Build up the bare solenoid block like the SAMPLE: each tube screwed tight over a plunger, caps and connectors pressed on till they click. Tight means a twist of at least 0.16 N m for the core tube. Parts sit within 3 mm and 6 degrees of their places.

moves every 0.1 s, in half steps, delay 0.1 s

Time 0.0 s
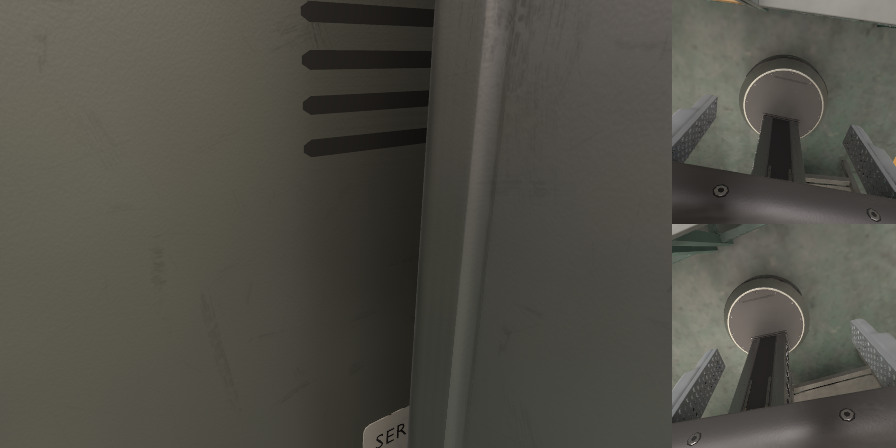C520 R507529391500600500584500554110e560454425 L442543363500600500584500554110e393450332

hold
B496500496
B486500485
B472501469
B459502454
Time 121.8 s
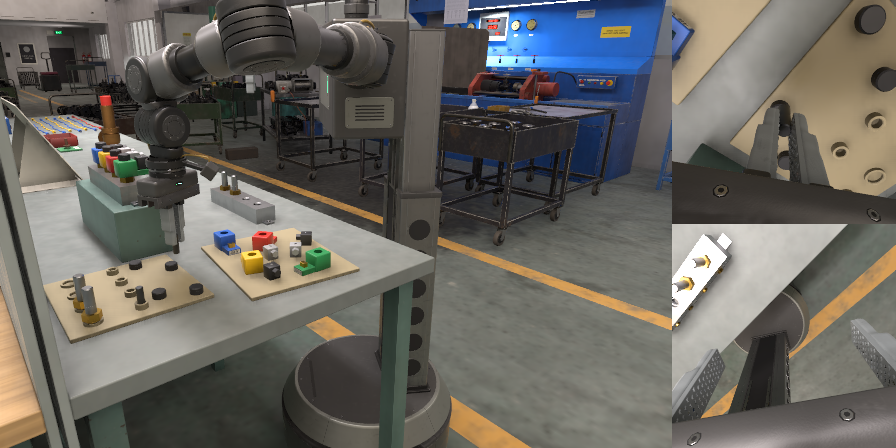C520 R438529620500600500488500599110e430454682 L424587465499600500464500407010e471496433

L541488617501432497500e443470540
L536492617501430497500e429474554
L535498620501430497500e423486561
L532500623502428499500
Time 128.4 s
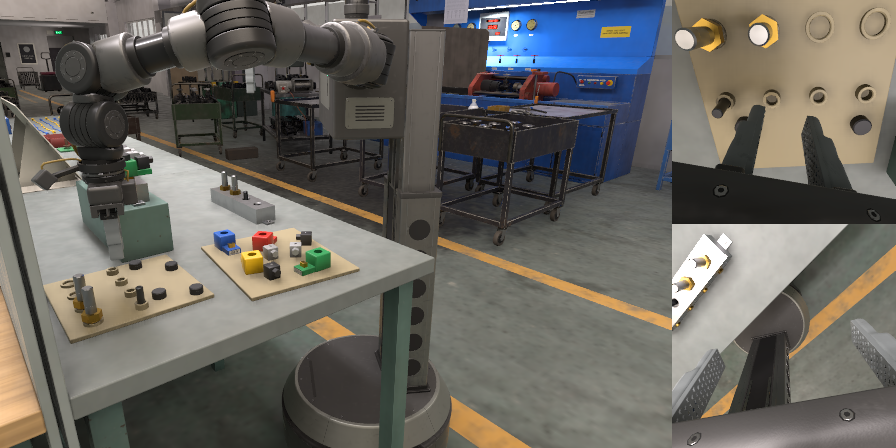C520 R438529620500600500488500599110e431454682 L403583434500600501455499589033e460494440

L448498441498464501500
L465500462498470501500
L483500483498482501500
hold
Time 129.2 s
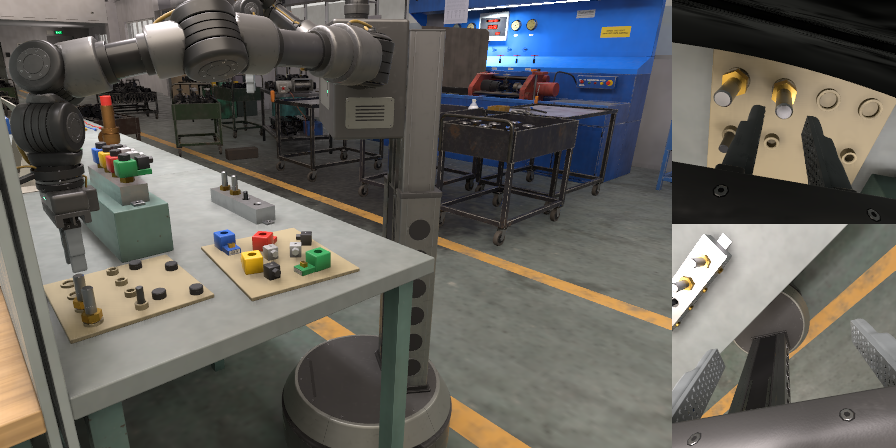C520 R438529620500600500488500599110e430454682 L395583425500600500438500578033e451498447

L498518501
L500534500
L500552500
L502556499
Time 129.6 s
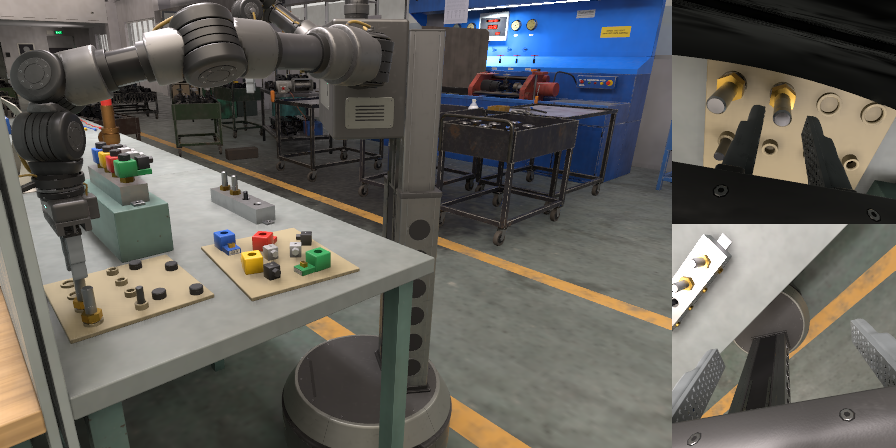C520 R438529620500600500488500599110e430454682 L395587425500600500438500578033e450500448

L500544500
L499524498
L500510500
hold
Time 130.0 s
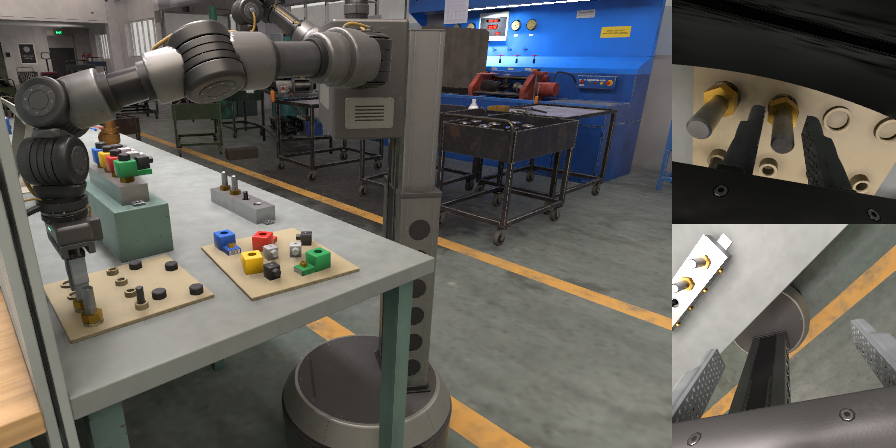C520 R438529620500600500488500599110e431454682 L395595425500600500438500578033e449506449

hold
L500500500500500500467
hold
hold
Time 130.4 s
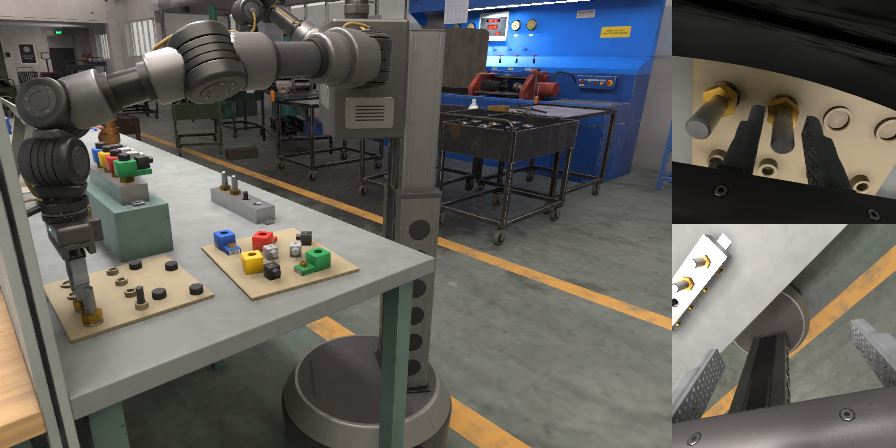C520 R438529620500600500488500599110e430454682 L395595425500600500438500578026e449506449

hold
hold
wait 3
L501486502
L503474503500502500500
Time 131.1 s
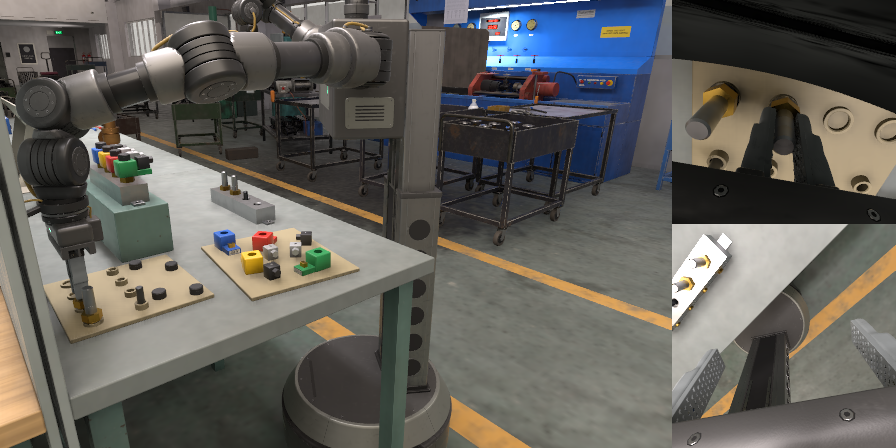C520 R438529620500600500488500599110e430454682 L395595425500600500438500578016e449506449

L513466516500512500500
L528468532500524500500
L545474557500532500500e562462449
L561482577502532499500e568466449
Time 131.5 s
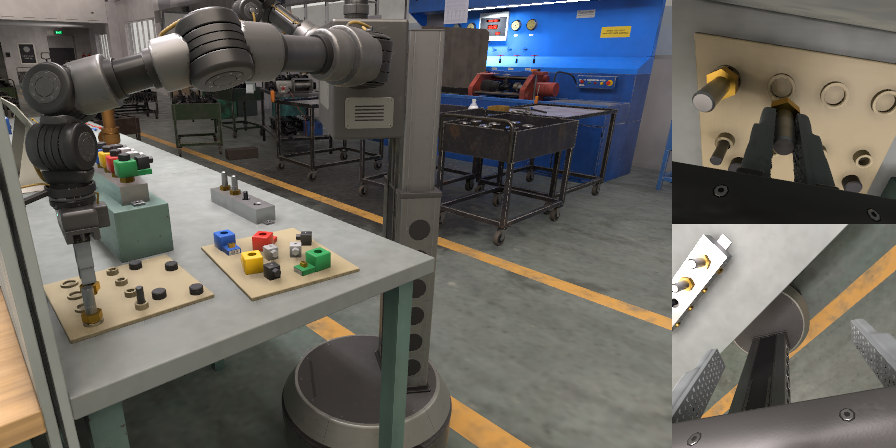C520 R437529620500600500488500599110e430454682 L398589429500600499446500584016e453501445

L567488592502532499500
L568490595502534499500
L564490599502534499500
L563490602502534499500
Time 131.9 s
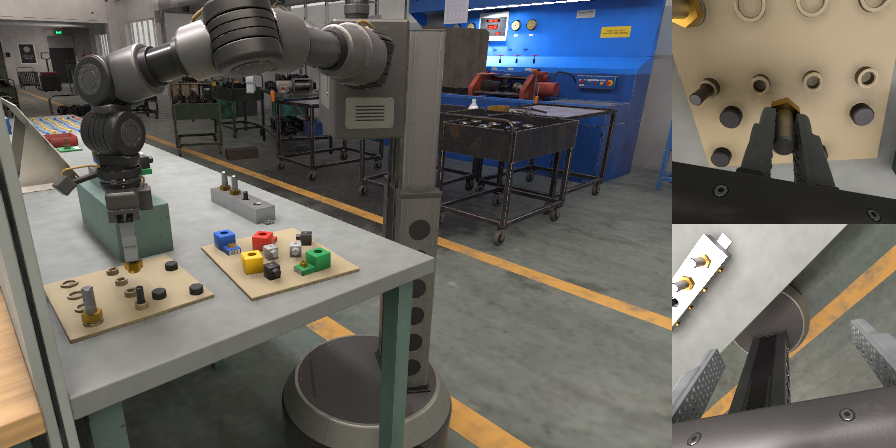C520 R438529620500600500488500599110e431454682 L411587446499600499467500594016e466496436

L559488604502532499500
L559488604501532497500e497490503
L556490607501534497500e485486510
L551490607501534497500e471486520
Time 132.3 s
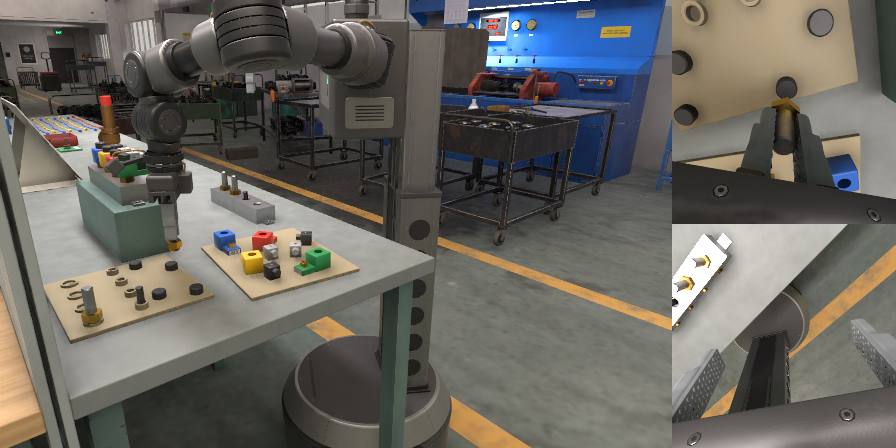C520 R438529620500600500488500599110e430454682 L424585469500600500491500600016e468494434

L547490611502536499500e460488529
L543490612502538499500e450484535
L539490614502544499500e435470554
L535492615499550498500e422468568
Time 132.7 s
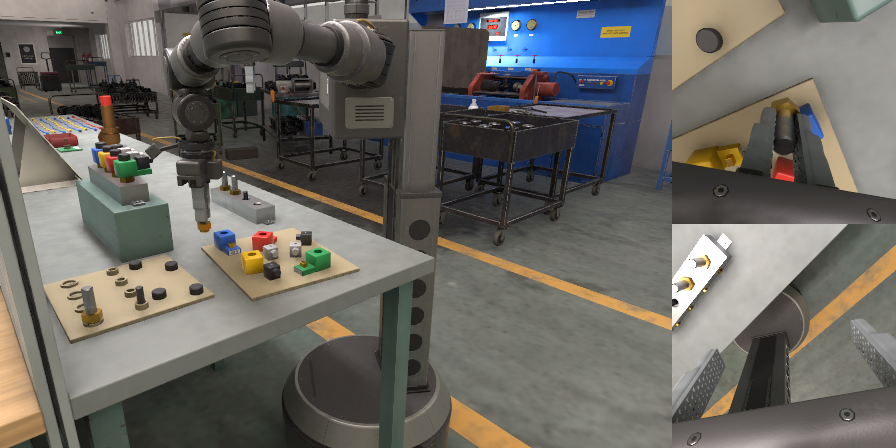C520 R438529620500600500488500599110e430454682 L432583488499600500513500599016e462492438

L531492615499554498500e416472581
L527492616501554497500
L523492616502552499500
L519492617502550499500
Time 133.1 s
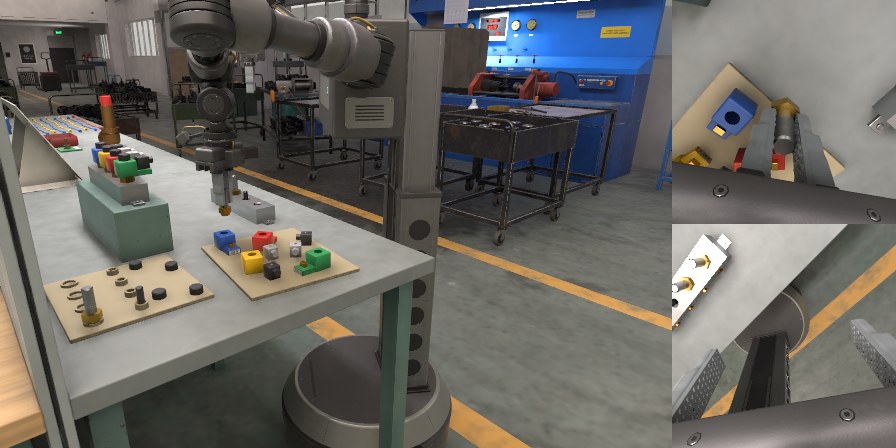C520 R438529620500600500488500599110e430454682 L438582510500600500547500588016e447487453

L515490619500546500500
L511490618500542500500e435486627
L506492618500536500500e446486627
L501492616502528499500e459490624
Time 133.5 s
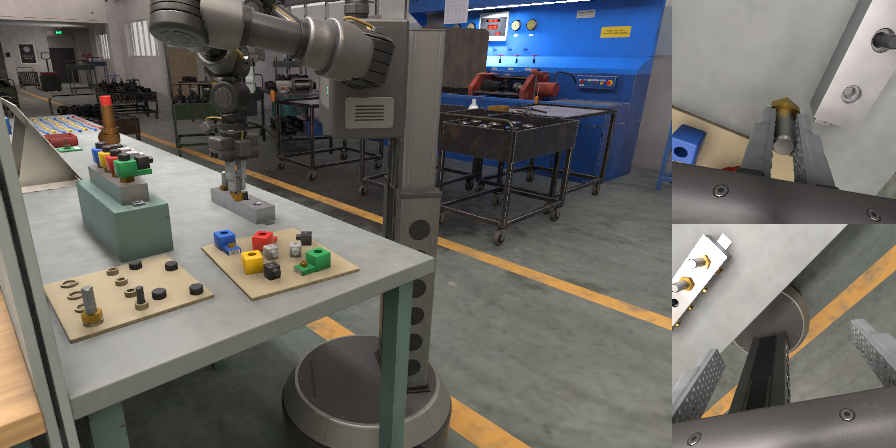C520 R438529620500600500488500599110e430454682 L440580536500600500574501567016e430484483

L499492610502518499500
L496494598500510500500
L496498575
L496500549500500500500
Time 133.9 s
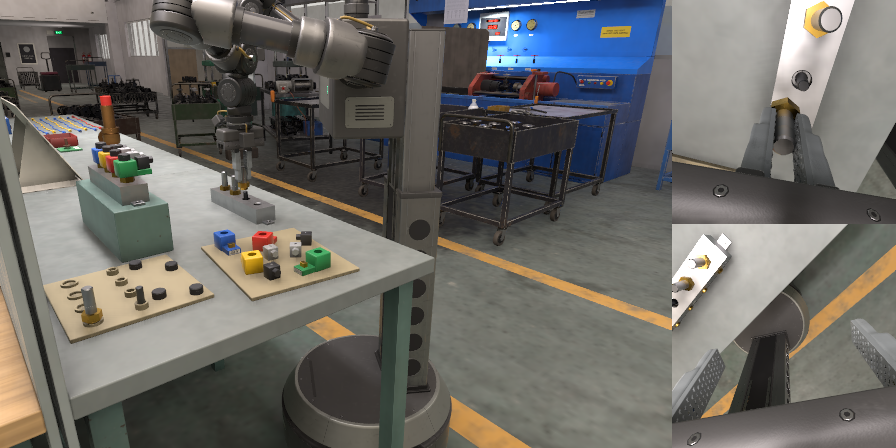C520 R438529620500600500488500599110e430454682 L440579554500600499580500561016e425483499

L498500522
hold
L500498500
hold
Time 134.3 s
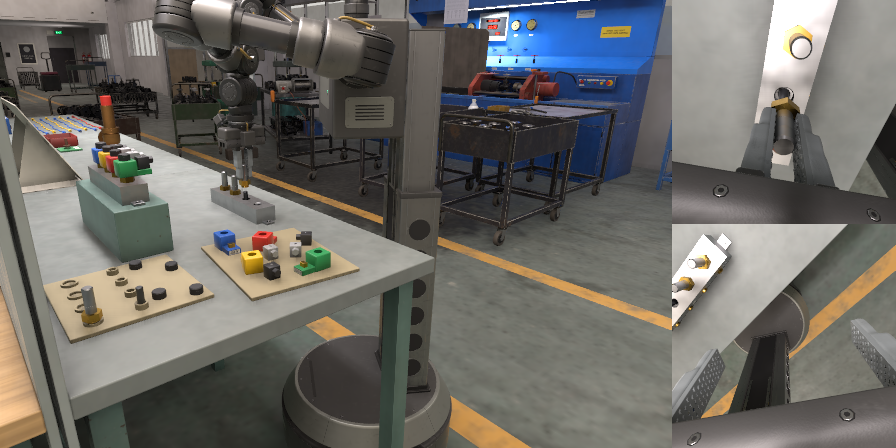C520 R438529620500600500488500599110e430454682 L440579558500600500579500561016e424484506

hold
L500508500
L501516497
L501520497
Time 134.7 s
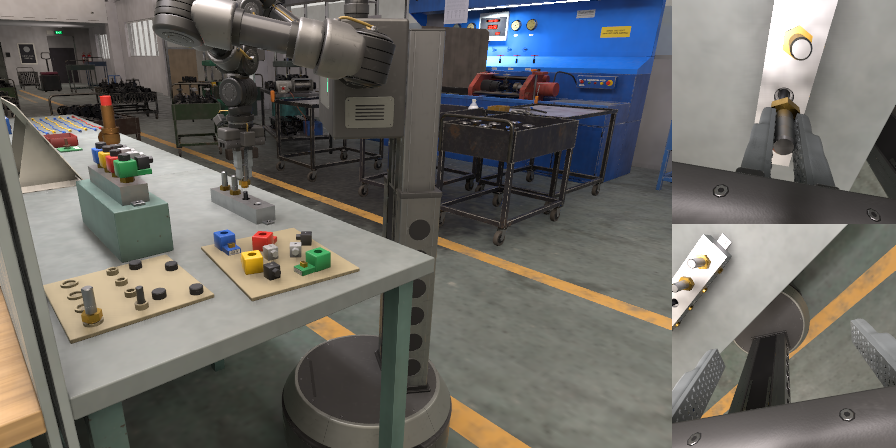C520 R438529621500600500488500599110e430454682 L440580558500600500579500561016e424484506

L500518500
L500520500
L500522500
L502522499
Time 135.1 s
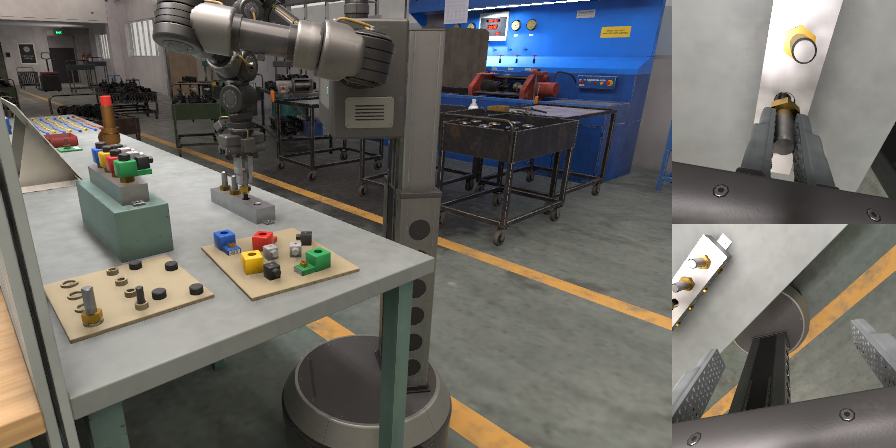C520 R438529620500600500488500599110e430454682 L440584558500600500579500561016e423488506

L502518499
L500512500
L500510500501506502500
L499506498501544502500e501498502
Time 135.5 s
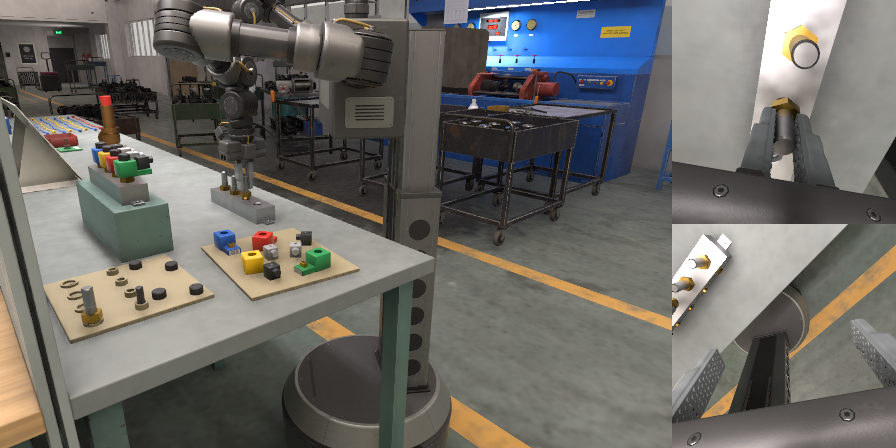C520 R438529620500600500488500599110e430454682 L440587558500600500579500561016e423491506

L500504500500586500500
L500504500500612500500
L500504500500616500500
L500504500500618500500e500492506
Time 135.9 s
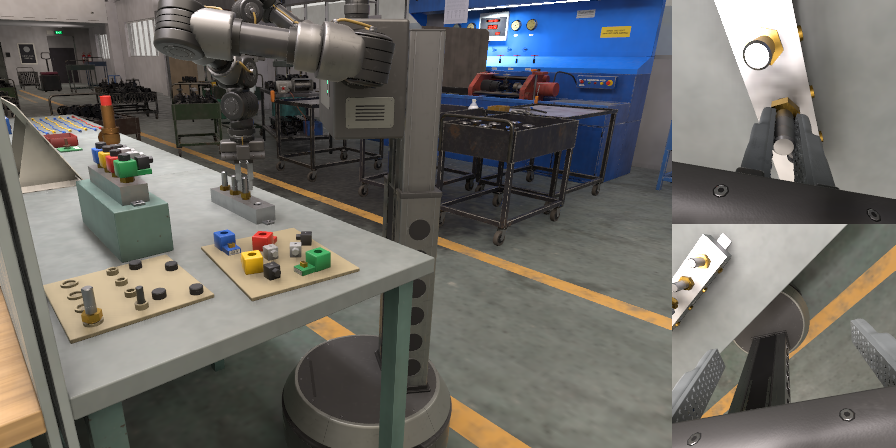C520 R438529620500600500488500599110e430454682 L440587558500600500600500510016e423491507

L500504500500620500500
L500504500500620500500
L499504498500620500500
L499504498500620500500
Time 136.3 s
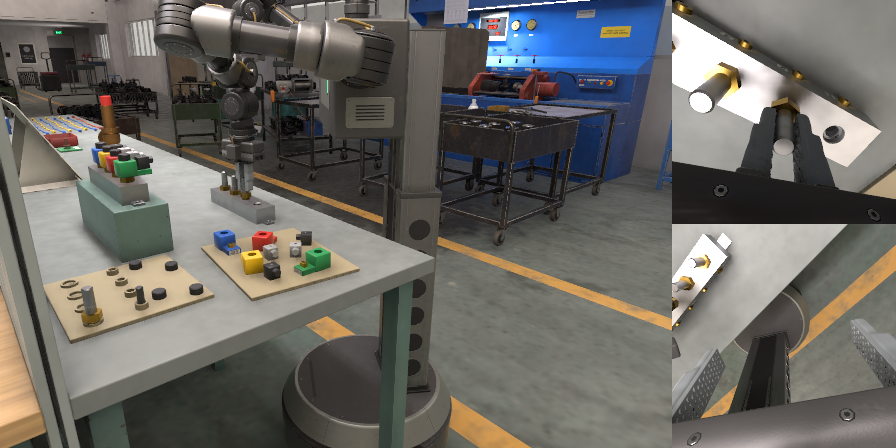C520 R438529620500600500488500599110e430454682 L440588558500600500576500435016e423489508

L499504498500620500500e501494502
L499504498500620500500
L499504498500618500500
L499504498500618500500
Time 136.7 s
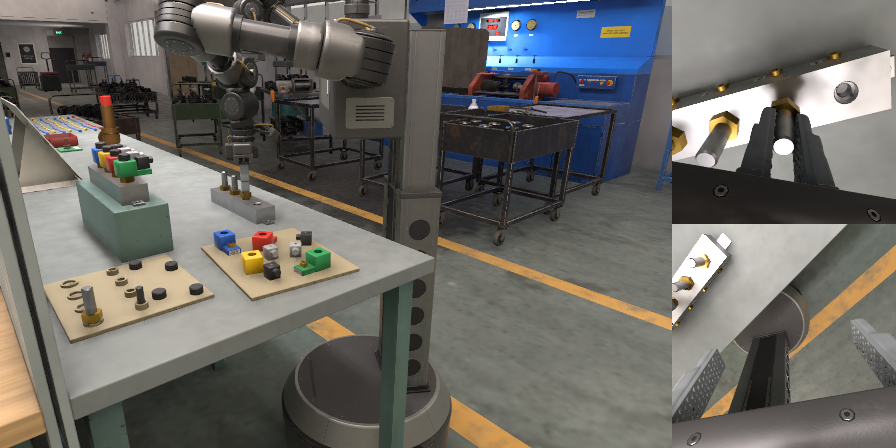C520 R438529620500600500488500599110e430454682 L440588558500600500507500400016e423488508

L499504498500618500500e501492508
L499504498500618500500
L499504498500620500500
L499504498500620500500
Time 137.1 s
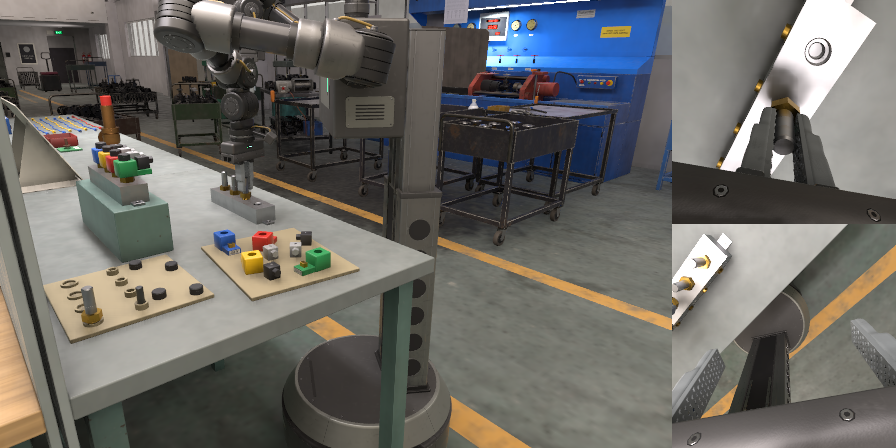C520 R438529620500600500488500599110e430454682 L440588558500600500433500425016e423487509

L499504498500620500500
L499504498500620500500e502494506
L499504498500618500500
L499504498500618500500
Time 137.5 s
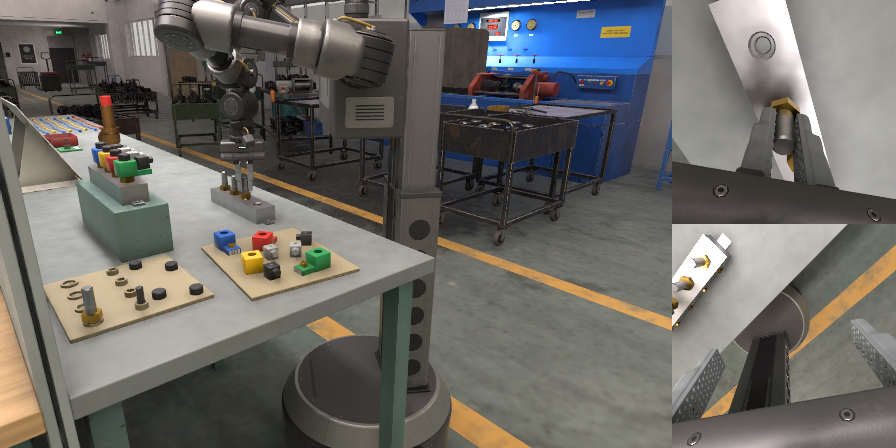C520 R438529620500600500488500599110e430454682 L440588558500600500400500496016e424486509

L499504498500618500500
L500504500500620500500e500494506
L500504500500620500500
L500504500500620500500
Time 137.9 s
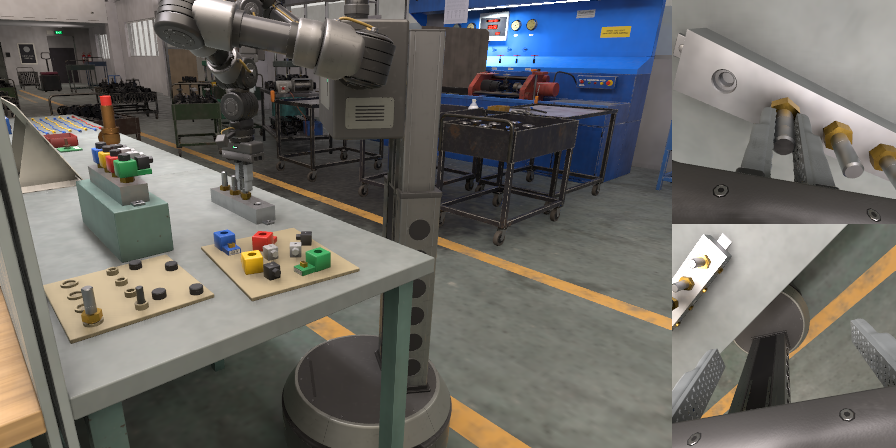C520 R438529620500600500488500599110e431454682 L440588558500600500435500576016e424484510

L500504500500618500500
L500504500500620500500e500494506
L500504500500612500500
L500504500500574500500
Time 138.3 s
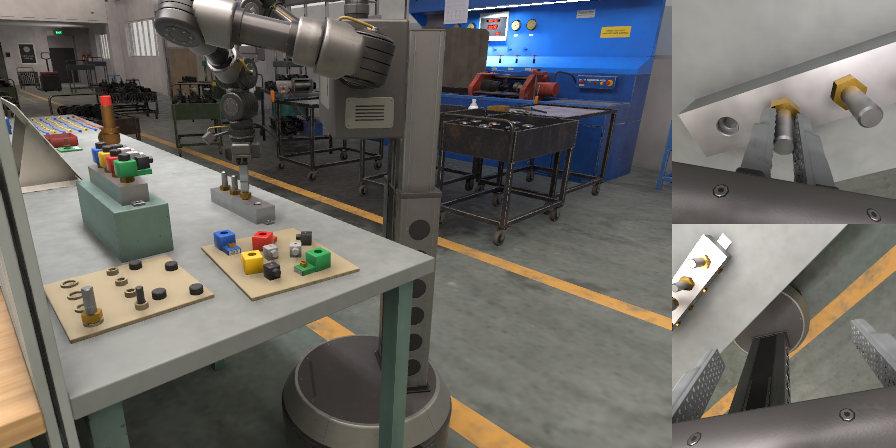C520 R438529620500600500488500599110e430454682 L440588558500600500498500600016e424484510

L499504498500534500500
hold
hold
hold
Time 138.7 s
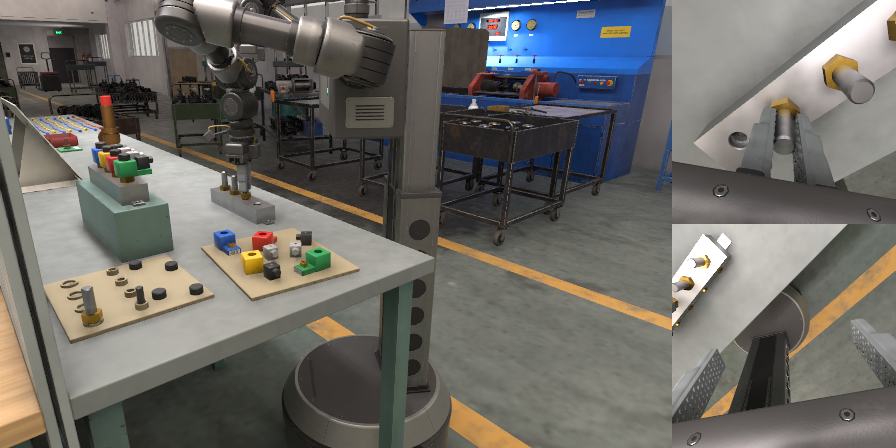C520 R438529621500600500488500599110e430454682 L440588558500600500522500598016e424483511

L500500500
hold
hold
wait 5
L500502500500454500510
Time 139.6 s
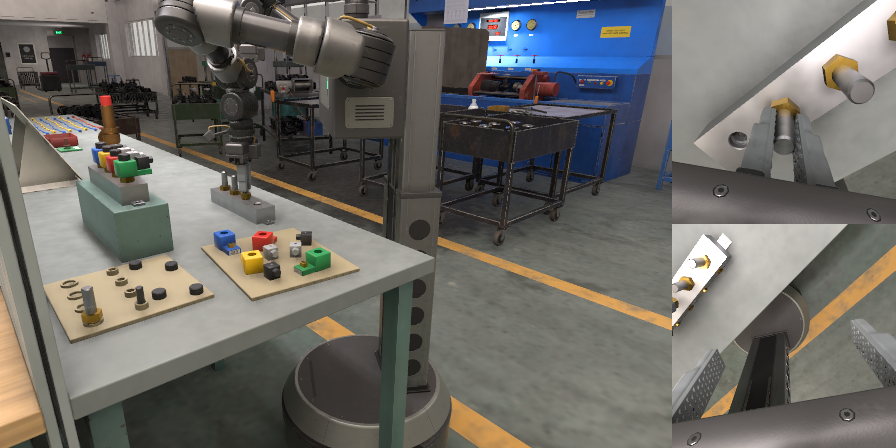C520 R438529620500600500488500599110e430454682 L440588558500600500522500598016e424483511

L499504498500408500500
L499504498500378500500
L500502500500376500500e499506498
L500500500500376500500
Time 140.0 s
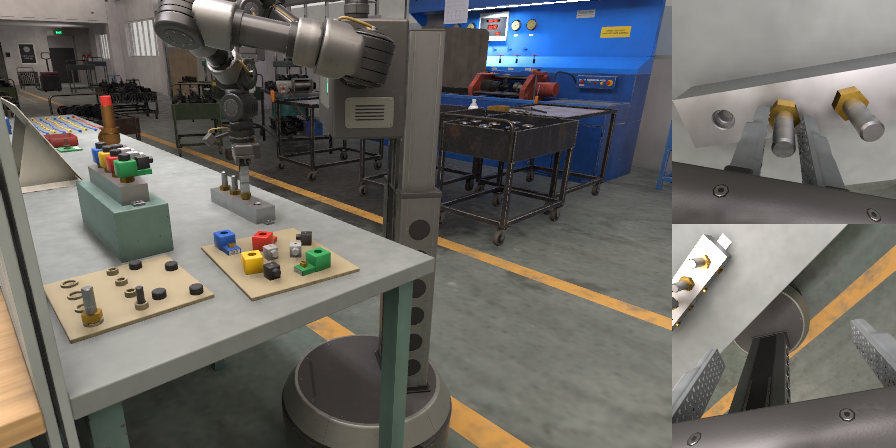C520 R438529620500600500488500599110e430454682 L440588558500600500453500588026e424485510

L502498499500378500500
L502500499500376500500
L500500500500378500500e499504498
L500500500500378500500
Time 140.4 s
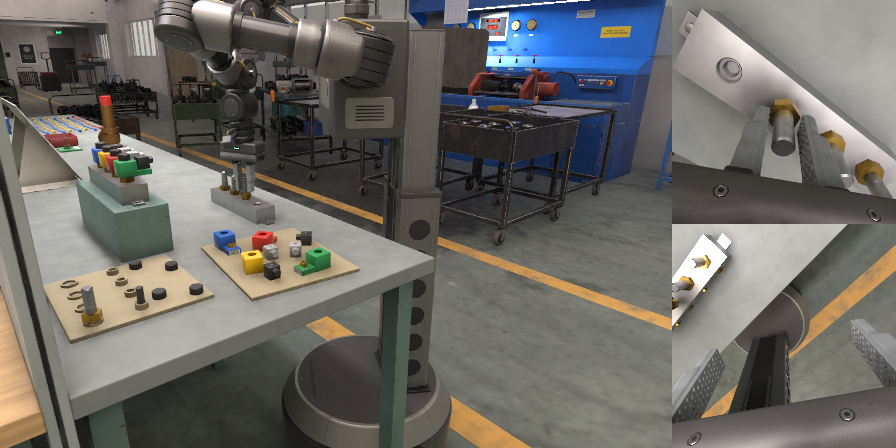C520 R438529620500600500488500599110e431454682 L440588558500600500406500535026e424486509

L500500500500376500500
L502500499500376500500
L502500499500376500500e500504500
L500500500500376500500
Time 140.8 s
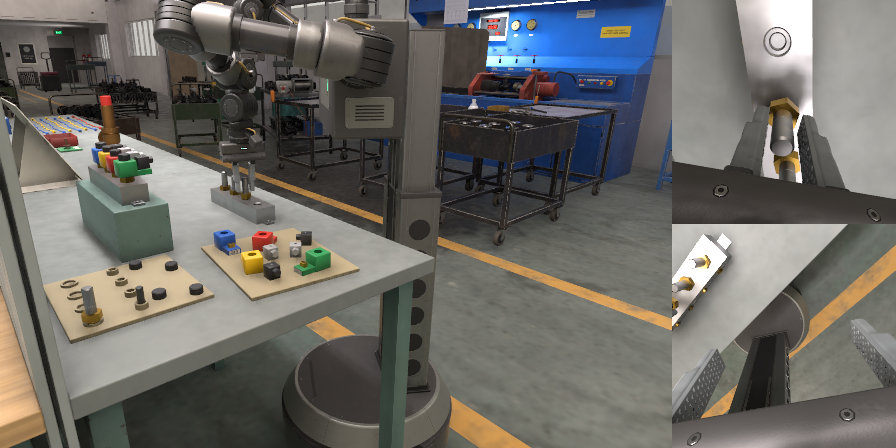C520 R438529620500600500488500599110e430454682 L440588558500600500417500445026e423488508

L500500500500378500500
L501500502500378500500
L500500500498376501500e498504501
L500500500500376500500
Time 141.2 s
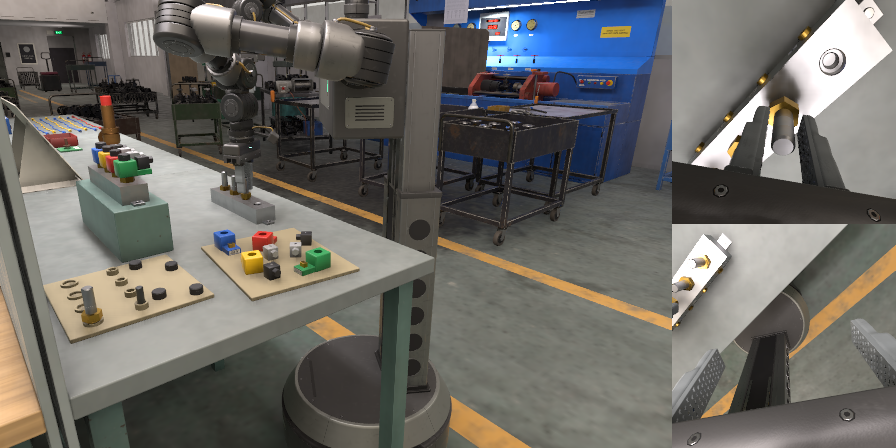C520 R438529620500600500488500599110e430454682 L440588558500600500485500401026e423489508

L502500499500376500500
L502500499500378500500e499504498
L502500499500376500500
L500500500500378500500
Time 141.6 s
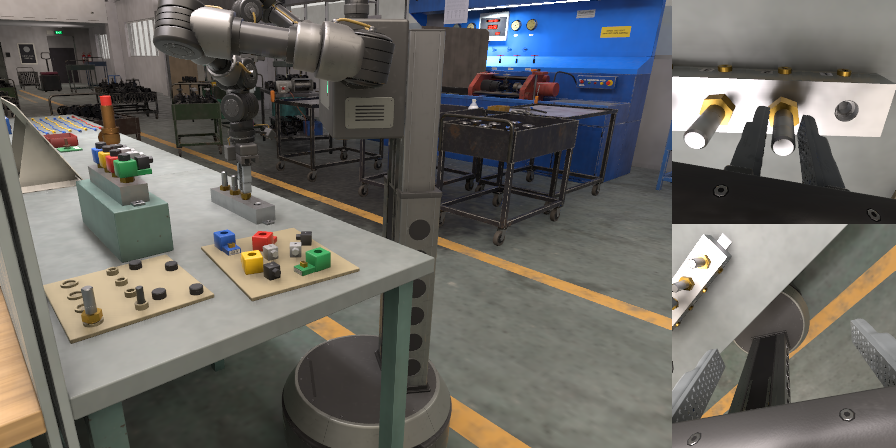C520 R438529620500600500488500599110e430454682 L440588558500600500555500416026e423490507

L501500502500376500500
L500500500500376500500e499504498
L500500500500392500474
L500500500500470500500
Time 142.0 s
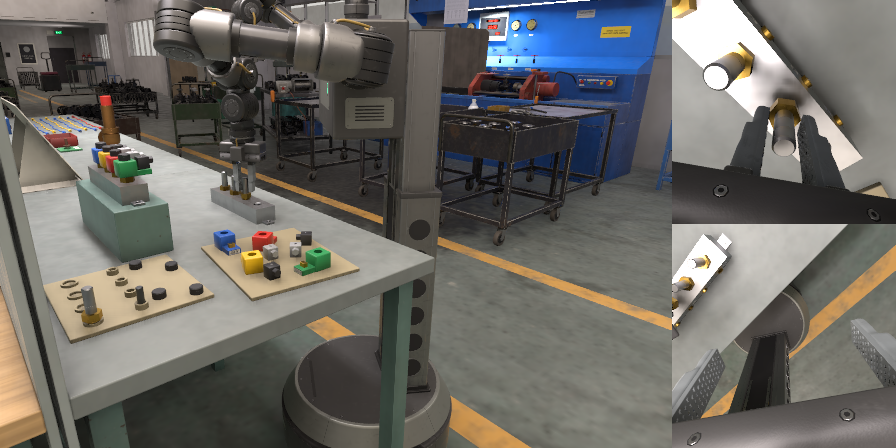C520 R438529620500600500488500599110e431454682 L440588558500600500599500485026e423491507

L500500500500556500500
L500500500500610500500e500492500
L500500500500624500500
L500500500500624500500
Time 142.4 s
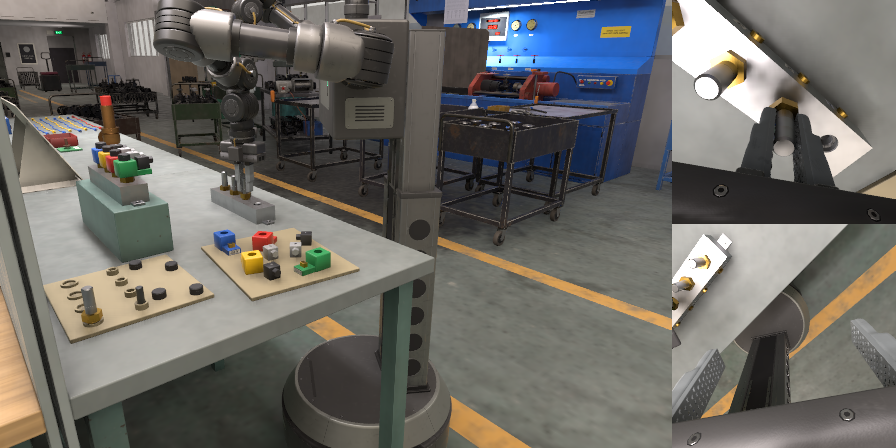C520 R438529620500600500488500599110e431454682 L440588558500600500587500451016e423491507

L500500500500624500500e501492504
L500500500500622500500
L500500500500622500500
L500500500500624500500
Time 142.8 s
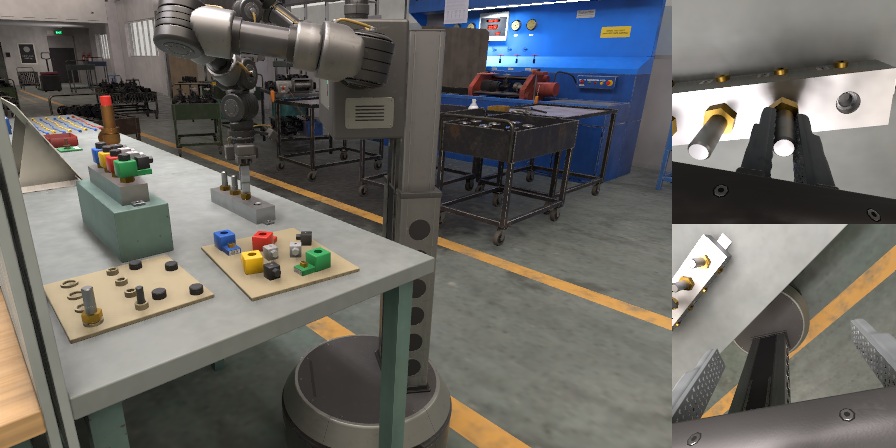C520 R438529620500600500488500599110e431454682 L440588558500600500512500401016e423490507

L500500500500624500500e501490508
L500500500500624500500
L500500500500624500500
L500500500500624500500
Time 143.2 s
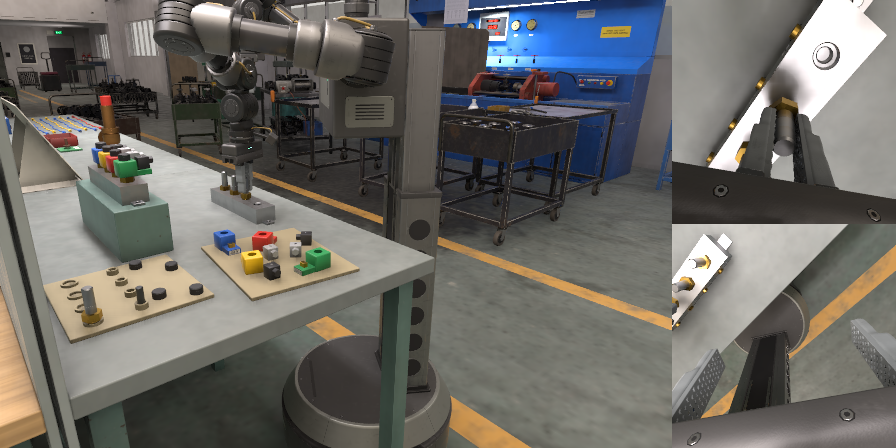C520 R438529620500600500488500599110e430454682 L440588558500600500442500418016e423488508

L500500500500624500500
L500500500501624502500e502490506
L500500500501624502500
L500500500500622500500
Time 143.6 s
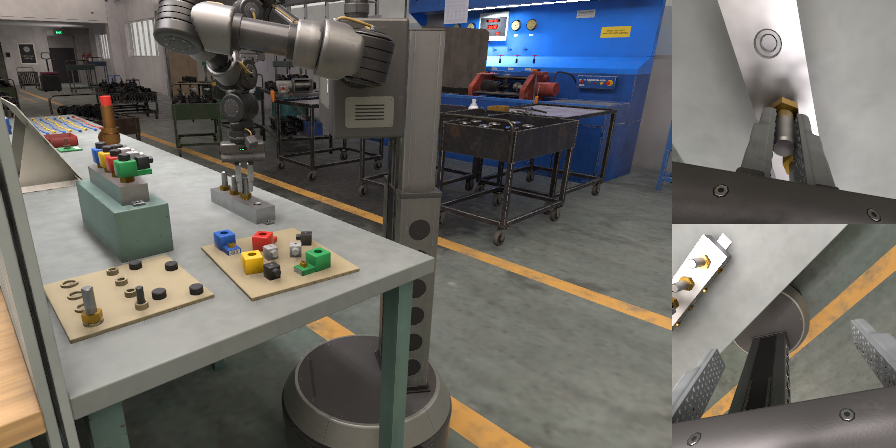C520 R438529620500600500488500599110e430454682 L440589558500600500400500498016e423487509

L500500500500624500500
L500500500500624500500e501490502
L500500500500624500500
L500500500500624500500
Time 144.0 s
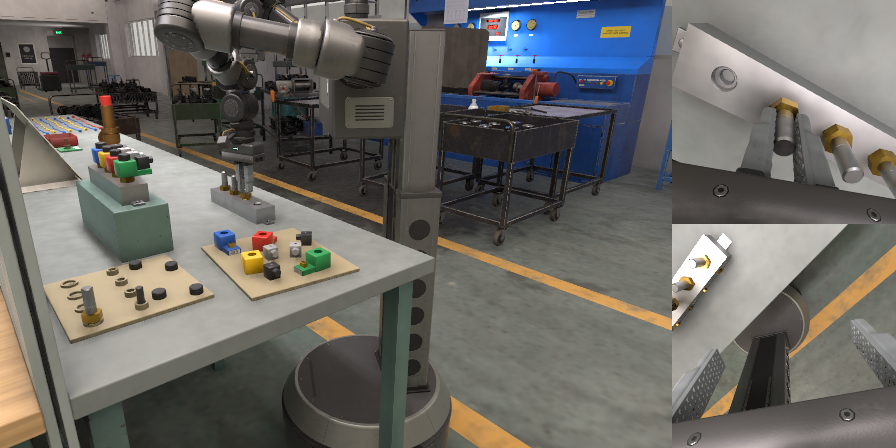C520 R438529620500600500488500599110e430454682 L440589558500600500424500565016e424486510

L500500500500624500500
L500500500500622500500e501490504
L500500500500616500500
L500500500500576500500
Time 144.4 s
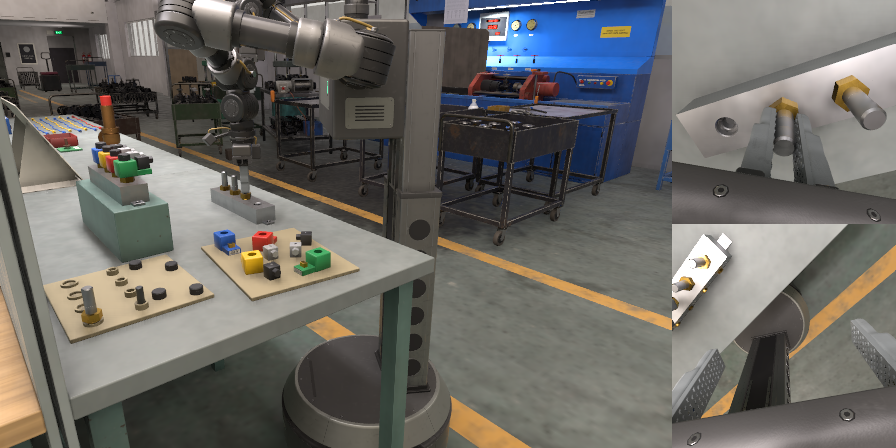C520 R438529620500600500488500599110e431454682 L440589558500600500506500600016e424484511

L500500500500534500500
hold
hold
L500500500500454500510
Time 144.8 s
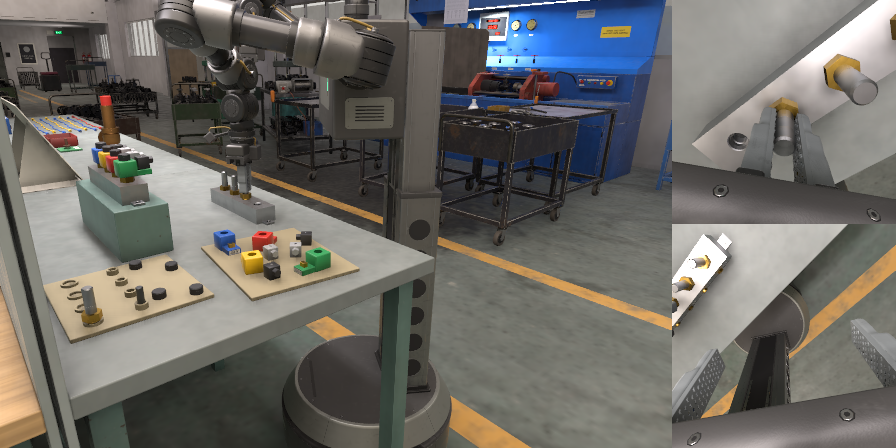C520 R438529620500600500488500599110e431454682 L440589558500600500521500598016e424484511

L500500500500408500500e499502496
L500500500500380500500
L499500498500376500500
L500500500500376500500e499506496
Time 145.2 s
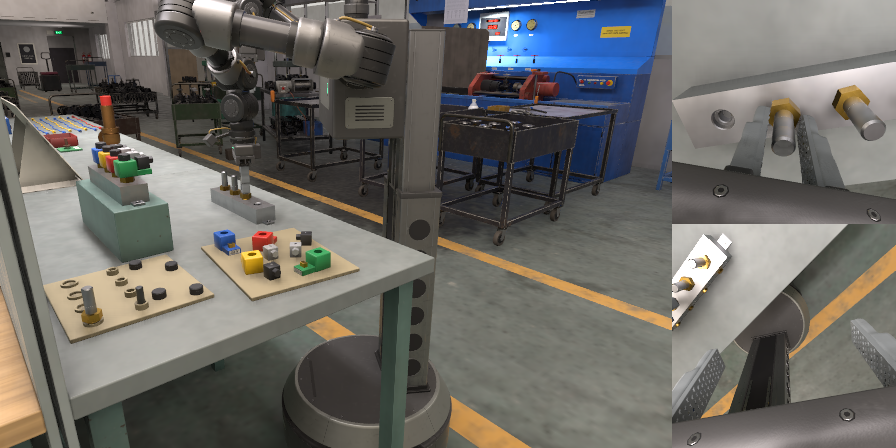C520 R438529620500600500488500599110e430454682 L440589558500600500463500593026e424485510

L500500500500376500500
L500500500501376502500
L502500499501378502500
L502498499500376500500e500502500
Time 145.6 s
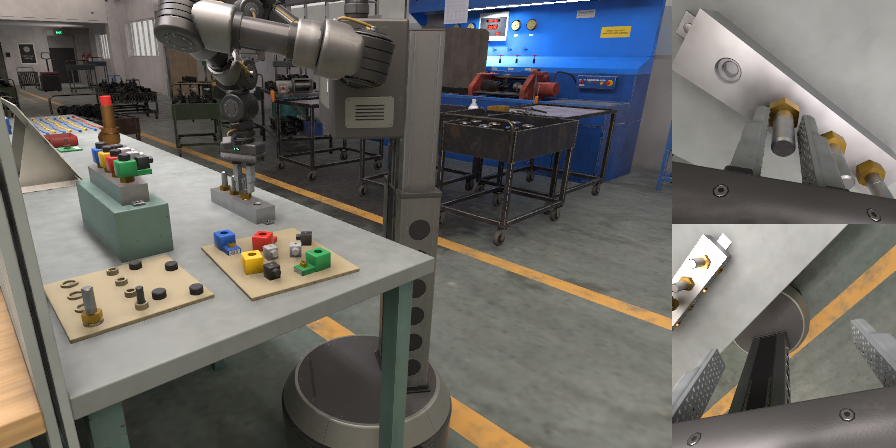C520 R438529620500600500488500599110e430454682 L440589558500600500406500535026e423486509

L502500499500376500500
L500500500500376500500
L500500500500378500500
L500500500500376500500e499504498
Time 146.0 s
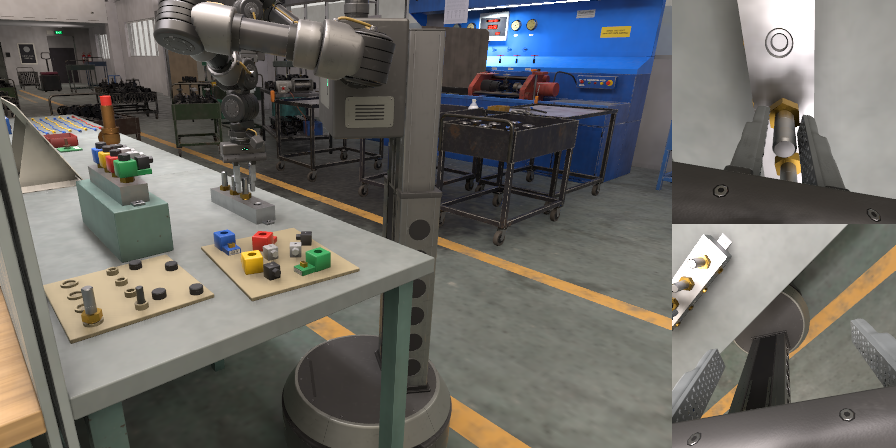C520 R438529620500600500488500599110e430454682 L440589558500600500411500454026e423488509

L500500500500378500500
L500500500500378500500
L500498500500376500500
L500500500500378500500e500504500
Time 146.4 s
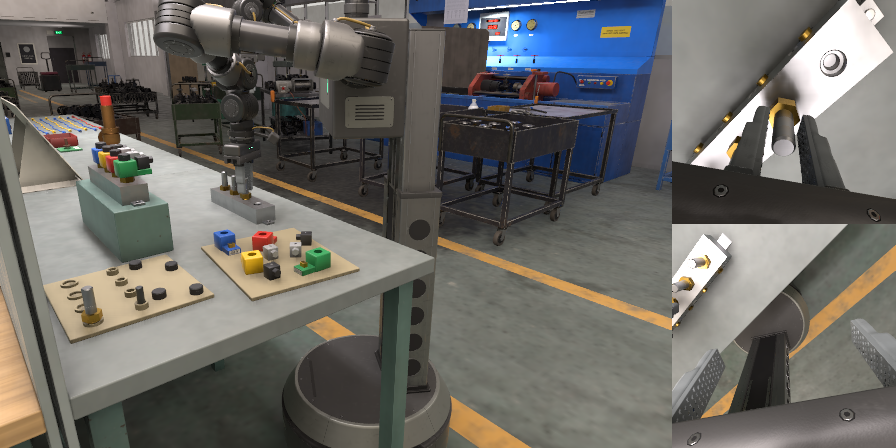C520 R438529620500600500488500599110e430454682 L440589558500600500485500401026e423489508

L500500500500376500500
L500500500500376500500
L502500499500376500500
L500500500500378500500e500504500
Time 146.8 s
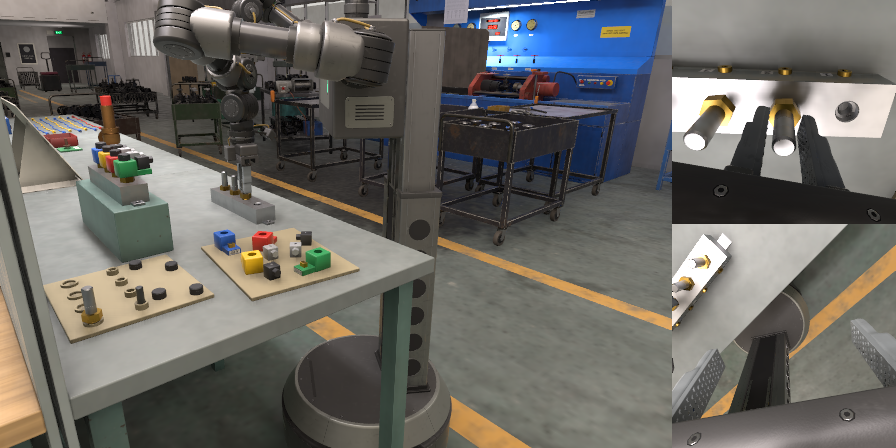C520 R438529620500600500488500599110e430454682 L440589558500600500563500423026e423491507

L500500500500376500500
L500500500500378500500
L500500500500392500474
L500500500500468500500
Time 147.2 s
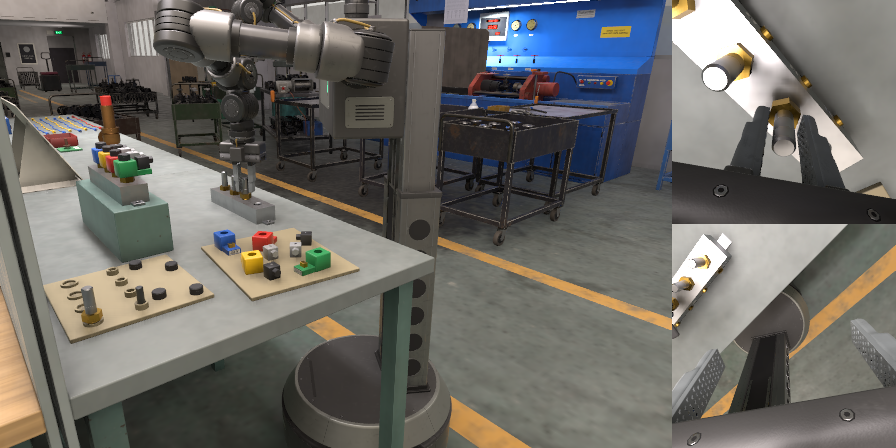C520 R438529620500600500488500599110e430454682 L440589558500600500599500484026e423492507

L500500500500556500500e501492502
L500500500500610500500
L500500500500624500500
L500500500500624500500
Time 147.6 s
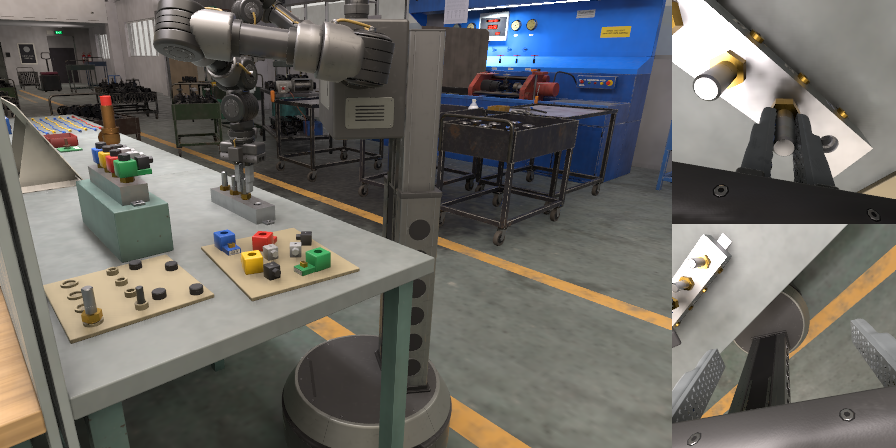C520 R438529620500600500488500599110e430454682 L440589558500600500587500451016e423491507

L500500500500624500500e501490508
L500500500500624500500
L500500500500624500500
L500500500500622500500
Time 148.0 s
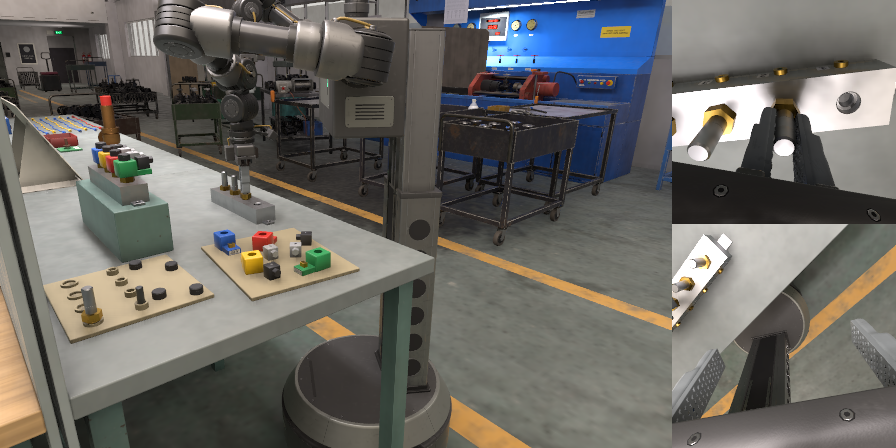C520 R438529620500600500488500599110e430454682 L440589558500600500522500402016e423490508

L502500499500624500500
L502500499500624500500e502488506
L502500499500624500500
L502500499500622500500
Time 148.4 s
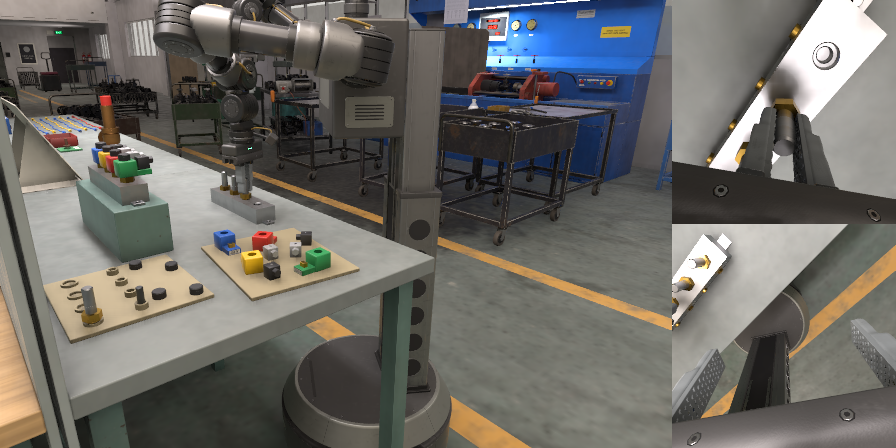C520 R438529620500600500488500599110e430454682 L440589558500600500442500418016e423489508

L500500500500624500500
L500500500500624500500
L499500498500624500500e501488504
L499500498500622500500
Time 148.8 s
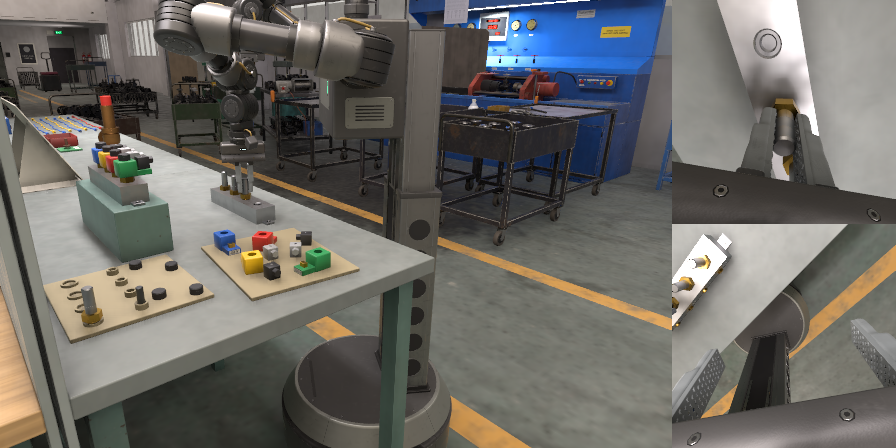C520 R438529620500600500488500599110e430454682 L440589558500600500400500498016e423487509

L499500498500622500500
L499500498500622500500
L499500498500624500500
L499500498500624500500e501490504
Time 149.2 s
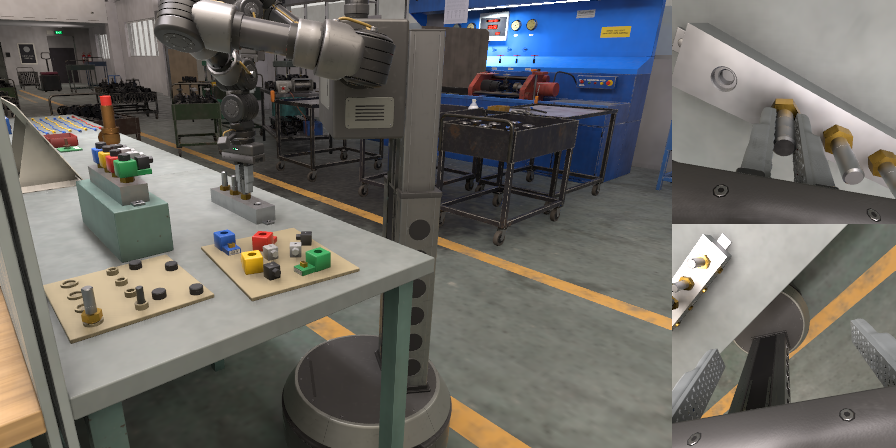C520 R438529620500600500488500599110e430454682 L440589558500600500424500565016e424486510

L499500498500624500500
L500500500500624500500
L500500500500616500500
L500500500500578500500e501492502
